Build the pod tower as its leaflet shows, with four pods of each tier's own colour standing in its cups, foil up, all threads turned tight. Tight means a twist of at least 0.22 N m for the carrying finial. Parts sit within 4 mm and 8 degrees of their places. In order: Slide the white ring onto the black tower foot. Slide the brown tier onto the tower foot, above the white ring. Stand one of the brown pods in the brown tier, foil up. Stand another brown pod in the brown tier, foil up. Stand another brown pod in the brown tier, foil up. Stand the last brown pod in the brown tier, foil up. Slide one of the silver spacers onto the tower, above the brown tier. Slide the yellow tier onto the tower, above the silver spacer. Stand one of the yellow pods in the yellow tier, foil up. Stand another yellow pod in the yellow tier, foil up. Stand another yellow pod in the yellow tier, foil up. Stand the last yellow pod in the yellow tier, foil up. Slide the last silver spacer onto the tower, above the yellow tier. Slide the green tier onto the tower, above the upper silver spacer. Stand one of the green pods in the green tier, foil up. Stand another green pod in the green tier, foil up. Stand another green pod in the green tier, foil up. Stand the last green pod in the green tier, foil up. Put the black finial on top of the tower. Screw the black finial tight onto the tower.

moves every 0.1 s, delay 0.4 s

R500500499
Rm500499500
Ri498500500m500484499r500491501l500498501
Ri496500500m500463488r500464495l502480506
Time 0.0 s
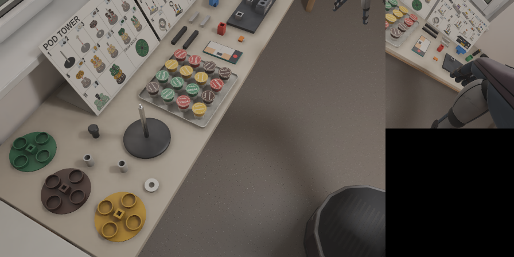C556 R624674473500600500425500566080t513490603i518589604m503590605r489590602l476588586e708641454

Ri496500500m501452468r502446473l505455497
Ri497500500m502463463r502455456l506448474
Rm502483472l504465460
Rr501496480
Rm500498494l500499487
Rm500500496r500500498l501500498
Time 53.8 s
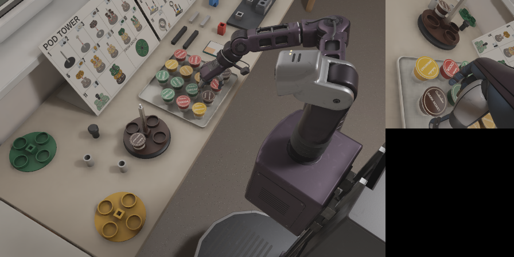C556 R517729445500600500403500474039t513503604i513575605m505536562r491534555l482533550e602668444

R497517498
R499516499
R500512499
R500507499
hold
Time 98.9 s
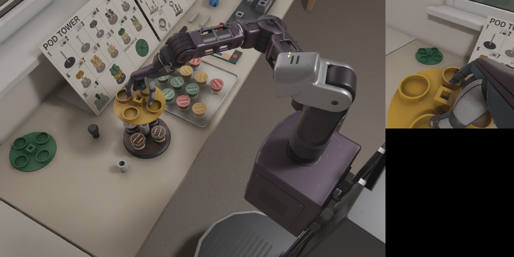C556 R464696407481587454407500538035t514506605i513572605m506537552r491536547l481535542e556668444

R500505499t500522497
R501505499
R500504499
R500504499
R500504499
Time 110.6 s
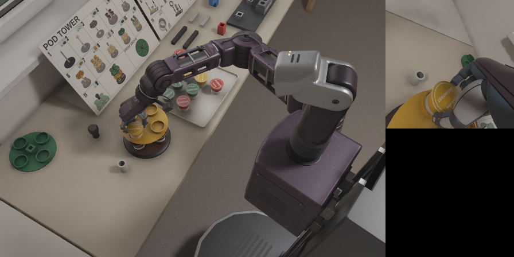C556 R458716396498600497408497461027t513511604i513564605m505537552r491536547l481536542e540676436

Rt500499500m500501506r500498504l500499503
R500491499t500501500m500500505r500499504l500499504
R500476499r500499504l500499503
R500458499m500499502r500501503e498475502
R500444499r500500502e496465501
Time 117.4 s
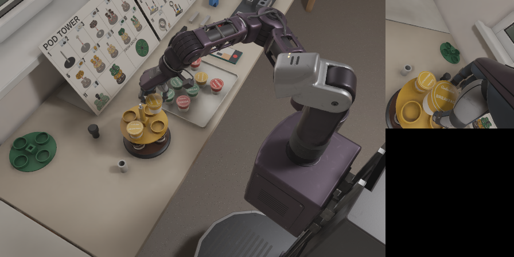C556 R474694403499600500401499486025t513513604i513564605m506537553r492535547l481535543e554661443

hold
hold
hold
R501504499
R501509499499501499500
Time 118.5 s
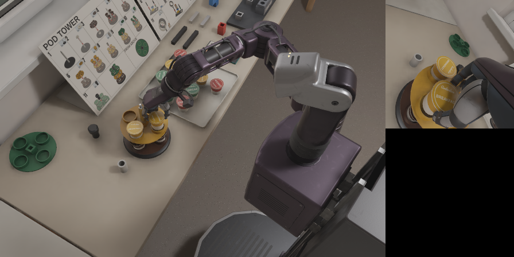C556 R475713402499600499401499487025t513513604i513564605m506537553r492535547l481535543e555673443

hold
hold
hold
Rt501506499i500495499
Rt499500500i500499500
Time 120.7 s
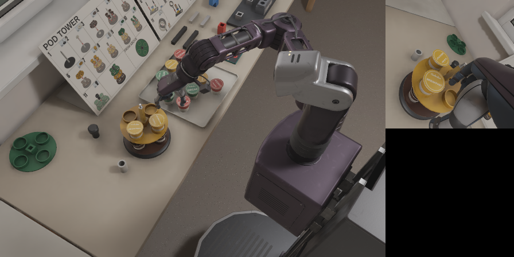C556 R488705410499600499401499484039t512504604i513574605m506537562r492534554l482534549e570668447

R520522549500497499500e526503494
R514521552e515503496
R510521554501498499500e504504499
R506520553501497500500
R503519552501497500500
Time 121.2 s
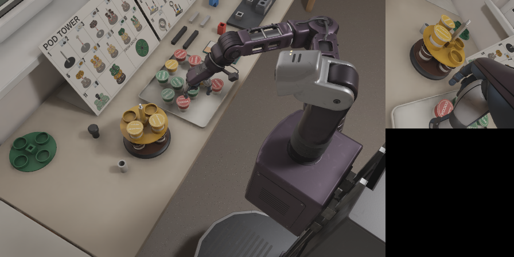C556 R507715429499600499402499480039t512504604i513574605m506537562r492534555l482533550e595670445

R501516546501498500500
R500513538
R499508525501499500500
R499504511
hold
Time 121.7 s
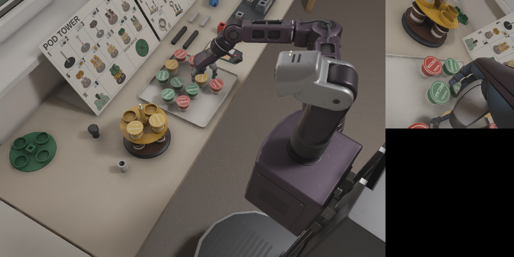C556 R511725455500600499403500476039t512504604i513574605m506537562r492534555l482533550e596673445

hold
R500499498501500500500
hold
R500499499
hold
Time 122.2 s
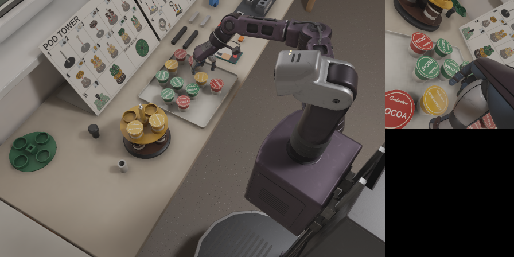C556 R511729467500600499403500474039t512504604i513574605m506537562r492534555l482533550e591675446

hold
hold
R500499500
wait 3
R496506498
R494513497
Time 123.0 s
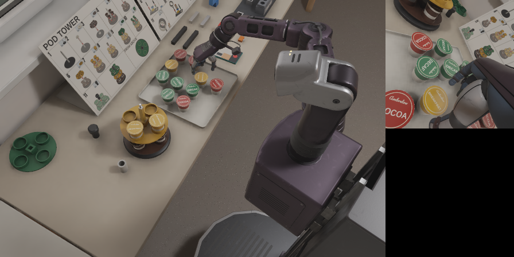C556 R511729467500600500403500474039t512504604i513574605m506537562r492534555l482533550e591675446

R495517497
R498516497
R499513498
R500510499
hold
R500501499
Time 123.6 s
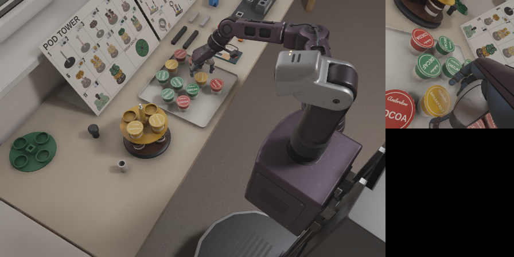C556 R510733467500600500403500474039t512504604i513574605m506537562r492534555l482533550e589677446

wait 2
Rt500505500i500494500
Rt500512500i500488500
Ri500488500
Rt500510500i500489500
Rt501500500i500498500
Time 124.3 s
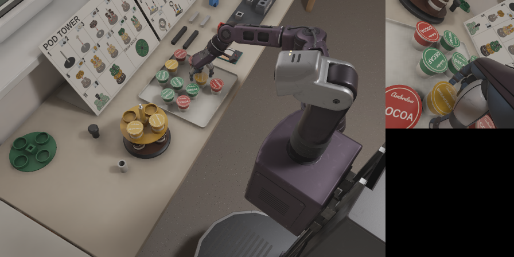C556 R510738466500600500403500474039t512504604i513574605m506537562r492534555l482533550e589679445

Rt501505499i501494499m500500499r500500499l500500499
R500497499t501509499i501491498m500500497r500500497l500500498
R500484499t500510499
R499468499t500512499i501489499m500500497l501500498
R494454498500499500500i501490499m500500497r500500498l501500498e500481503
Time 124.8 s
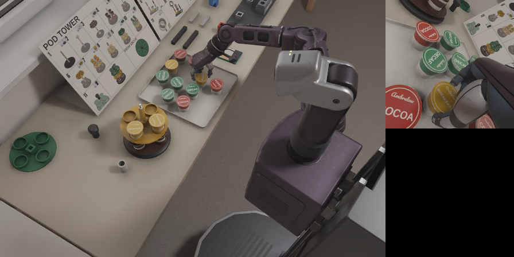C556 R510738466500600500403500474027t512511605i512565606m506537562r492534555l482533550e589679445

R487448496500498500500r500500498e493478504
R472455492500496500500i501489498m500500497r500500498l500500498e479483504
R458468488500495500500e462491504
R447481486500494500500m500500498r500500498l500500498
R444488485500493500500m500500498r500500498
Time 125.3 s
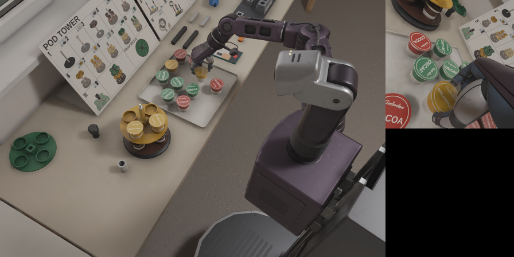C556 R509727466500600500403500474025t513512604i513564605m506537558r492534552l483533547e589675446

R444491481500492500500t501509499i501491499m500500498l500501498
R447491477500492501500t500510499i501490499r499501498
R450491470501492501500t500511499m500501499
R454491464501492501500i501489498m500501499l500501499
R461491456501492501500t501511499r500501499e466494488
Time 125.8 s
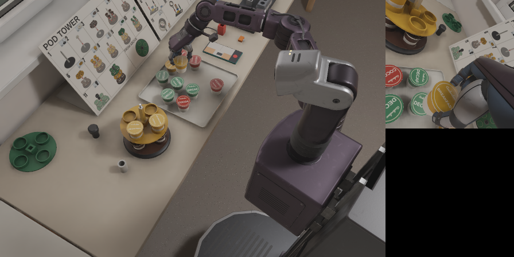C556 R488713461500600500406500465025t513512604i513563605m506537555r492534549l482533545e570670447

R467490451500492501500t501507499i501492499e472492489
R475491447500492501500t501504500i500496500m500500501r500501501l500500501
R479492444500492501500m500499502r500500502l500500502
R481494442500493500500m500499503
R483496446500493500500r500499502
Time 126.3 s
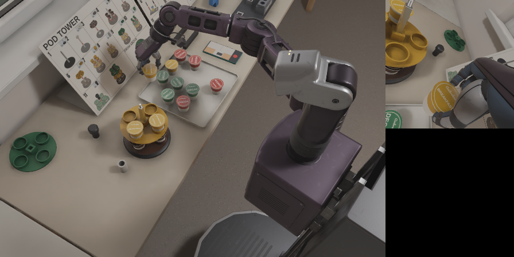C556 R464709446499600500412499452026t512512604i513564605m506538553r491535547l482534543e547669441

R487504457500495500500
R492511471500496501500
R497510486
R499504494
Rm500500501r500500501l501499501
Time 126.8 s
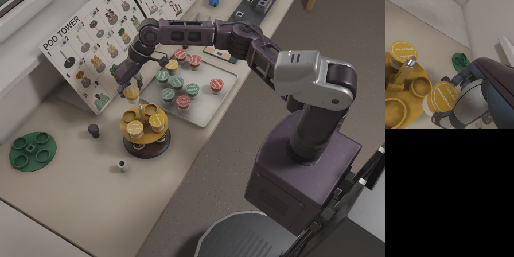C556 R454705419499600500419499441027t513511605i512565606m506537555r492535549l482534545e537667435

hold
hold
R500504499499500498500
R499510498499500497500
R499514498e496504497
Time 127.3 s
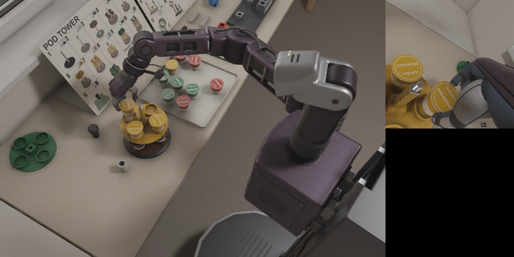C556 R451709412498600500421498439027t513511605i512565606m506537556r492534551l482534546e535669434

R500514498e498503499
R500511499
R500509499
R500505499
R500502498
hold
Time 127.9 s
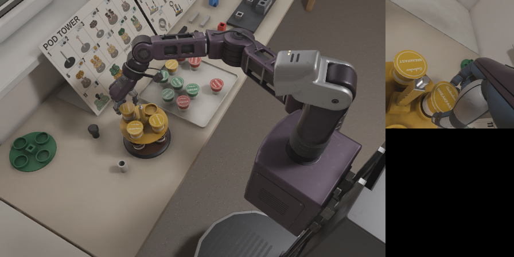C556 R451713412501600499421500439027t513511605i512565606m506537557r492534551l482533546e534671433

hold
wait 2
R500500498
Rt499505499
hold
hold
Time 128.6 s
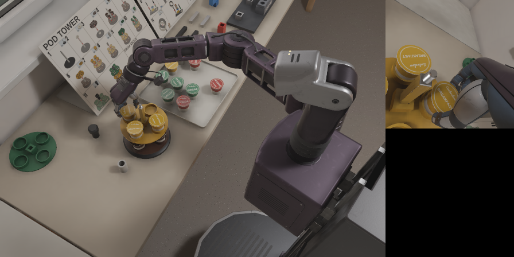C556 R451716412501600499421500439027t513511605i512564606m506537557r492534551l482533546e534672433

Rt500502500i500497500
Rt501500500i500499500
Rt501498500i500502500
Rt501496500i500504500
Rt500491500i500511499m500500501r500500501l500500501
Rt500493501i500509500m500500503r500500502
Rt500497500m500500504l500500502
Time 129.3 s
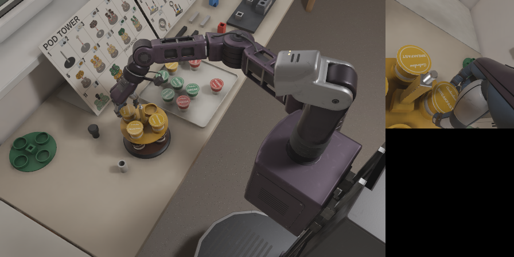C556 R451716411501600499421500439027t512511604i512565606m506537557r492534551l482533546e534672433

Ri500501500m500500504r500500502l500500502
R501492499
R501478500m500500502r500500502l500500501
R505468508500504500500l500500501
R511468521501509500500l500500501
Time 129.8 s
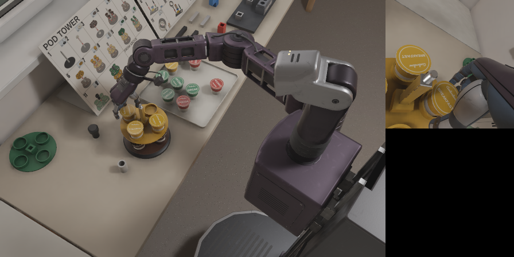C556 R451716411501600499421500439040t512503605i512575605m506537559r492534552l482533547e534672433

R517482535501514500500r500499501
R520499543500516500500
R522513547500518500500e530502516
R523519547500518500500
R523519546500518500500
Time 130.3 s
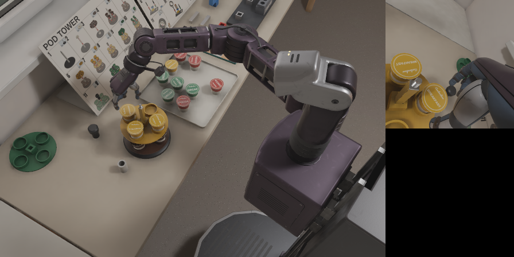C556 R453706415501600499418500443038t513504604i512574605m506537562r492534555l482533549e536667435

R522519546501518500500
R522520547501518500500
R522520546501518500500
R522520546501518500500e518505504
R523520547501519500500
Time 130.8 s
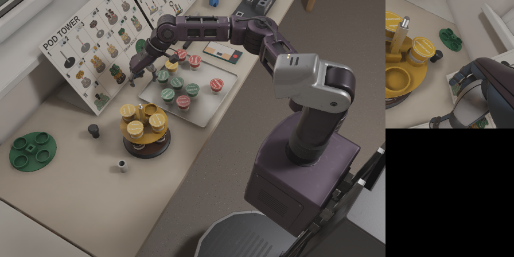C556 R464711439500600499405500470038t513504604i512574605m506537562r492533555l482533549e551668442

R523520547501518500500
R522520547501518500500
R520517542501516500500
R516513533500513500500
R510508520500508500500
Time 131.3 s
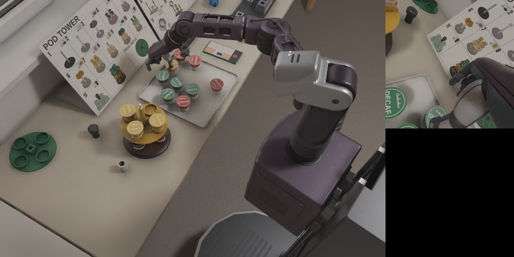C556 R474721462500600499400500501038t513504604i512574605m506537562r492533555l482533549e561672445

R504503508501504500500
R501500501
hold
hold
hold
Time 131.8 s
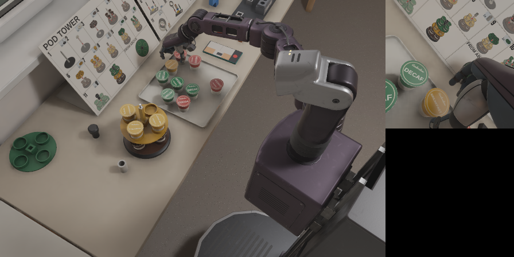C556 R483729481500600499403500525038t513504604i512574605m506537562r492533555l482533549e563676445

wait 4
R496505499
R494511499
R494516498
R498516499
R500513499
R501509499
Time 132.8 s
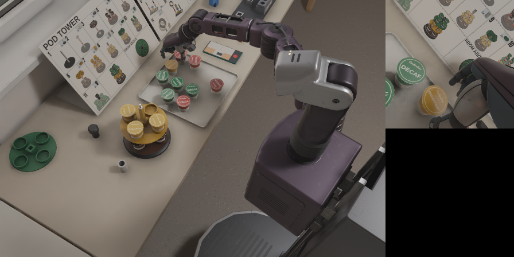C556 R483730482500600500403500526038t513504604i512574605m506537562r492533555l482533549e563676445

R500504499
hold
hold
hold
Rt500512500i500488500l501499501
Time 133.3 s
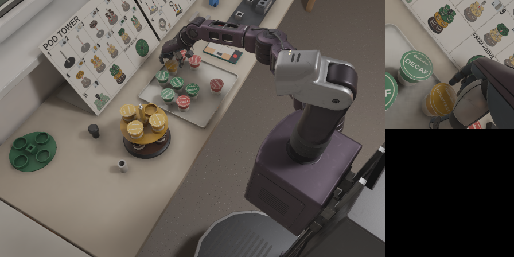C556 R482737482500600500403500526038t513504604i512574605m506537562r492533555l482533549e560680443

hold
Rt500511500i500488500
Rt500499500i500499500
Rt500503500i501495500m500500499r500500499l500500499
Rt501509499i502490499m500500497r500500497l500500498
R500491498t501511499
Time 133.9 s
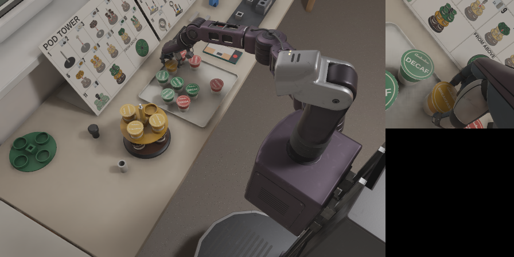C556 R482738482500600500403500526027t513512604i512566605m506537562r492533555l482533550e560680443

R500475498t501513498i501489498m500500497l501500498e503484505
R500459496m500500497r500500498l501500498
R499448491r500500498
R496449479500501500500i501489498m500500497r500500498l500500498
R492459463500502500500r500500498l500500498
